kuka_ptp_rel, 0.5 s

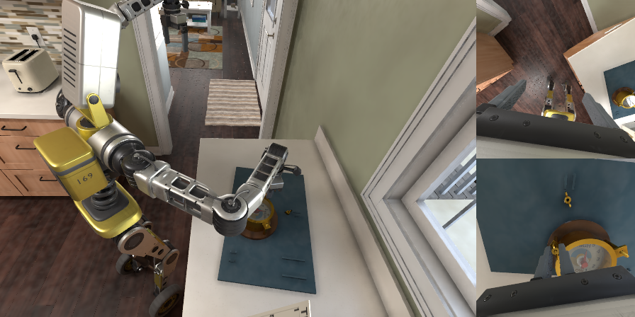R joints 92 81 -94 96 -90 88 52, 400 -458 97, 0 0 -100, -60 -80 0, 14. L joints 141 6 -132 36 -35 115 -158, 487 154 465, 0 0 -100, 0 -100 0, 110. Torso joints 461. Base. Camera -151 -737 846, 56 45 -69, 67 -74 6

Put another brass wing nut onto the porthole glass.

R: PTP_REL {A1 3.18, A2 -0.07, A3 -3.55, A4 -0.09, A5 0.56, A6 -0.47, A7 56.06}
R: GRIP(6.6)
L: PTP_REL {A1 -0.14, A2 -0.05, A3 0.34, A4 -0.30, A5 -0.30, A6 0.23, A7 0.00}
